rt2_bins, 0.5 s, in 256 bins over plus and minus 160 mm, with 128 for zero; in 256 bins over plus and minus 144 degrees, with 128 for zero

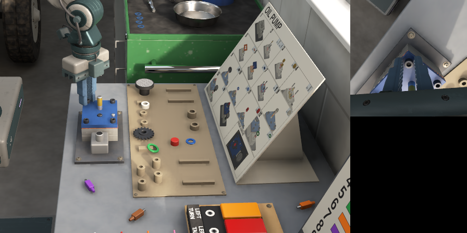R 379 -119 65, 0 0 -100, 71 71 0, 17. Base. Camera 431 -1311 766, 12 84 -53, 99 -11 5

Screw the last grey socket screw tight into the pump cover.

0 128 127 128 128 128 117 255 128 128 128
